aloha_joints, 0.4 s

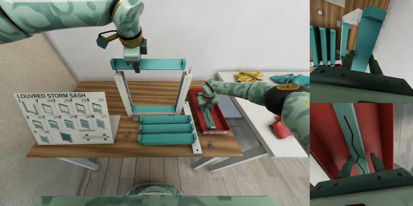R joints 89 30 -120 55 -113 75 13, 586 -352 746, -1 -26 -97, -3 -97 26, 53. L joints 121 23 -97 96 -124 99 -47, 561 70 1094, 41 1 -91, 91 0 41, 42. Torso joints 291. Base. Head 0 50. Camera 163 -1 1321, 64 0 -77, 0 -100 0
[2.104, 0.394, -1.688, 1.669, -2.172, 1.737, -0.820, 0.38, 1.547, 0.515, -2.088, 0.969, -1.969, 1.311, 0.221, 0.48, 0.291, 0.000, 0.000, 0.000, -0.002, 0.873]

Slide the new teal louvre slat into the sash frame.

[2.057, 0.339, -1.698, 1.633, -2.203, 1.698, -0.776, 0.30, 1.547, 0.516, -2.088, 0.969, -1.969, 1.311, 0.221, 0.48, 0.291, 0.000, 0.000, 0.000, 0.001, 0.872]
